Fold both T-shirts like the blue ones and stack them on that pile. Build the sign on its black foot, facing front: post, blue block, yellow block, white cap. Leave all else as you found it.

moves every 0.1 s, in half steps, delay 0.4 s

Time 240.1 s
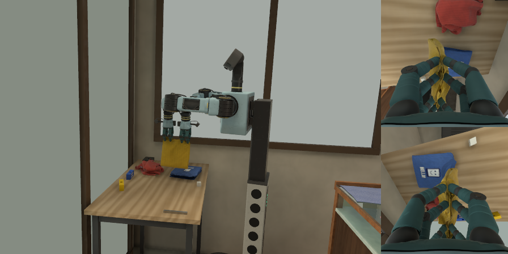C509 R493598715504599516474516405001t518497631i519513632m481522630r481502629e523528774 L465598722503599515517484597002t519504630i519486631m481483630r481502630e474534638

R540506552521498494500 L540506552520504496500
R538508553519498494500 L538508551520502496500
R538508553519500494500 L538508553520502496500
R536510553519500494500 L536508553520502496500
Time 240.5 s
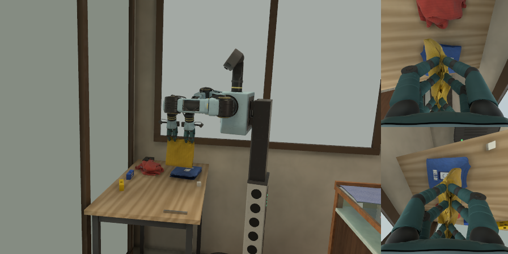C509 R500599723506596527475528407000t518497631i519513632m481521630r481502629e525526776 L471599730506596527518472594002t519504630i519486631m481484630r481502631e474537640

R536510553519500494500 L536510553518502496500
R534512553518500496500 L534510553518502498500
R534512553518498496500e519496518 L532512553518502498500
R531512555518498496500e517496513 L531514555518502498500m500534480
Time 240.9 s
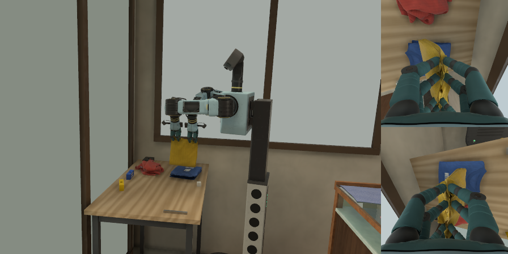C509 R505601732509593537477538410000t518497631i519513632m481521630r481501630e528526779 L477601739509593537519462591002t519504630i519486631m481484630r481503631e476540643

R529512555516498495500 L531514555518502498500
R527514555516500495500 L529516555518502498500
R526514552516500495500r500531473 L526514552518500498500
R524514548516500495500 L522514548516500497500r500466472
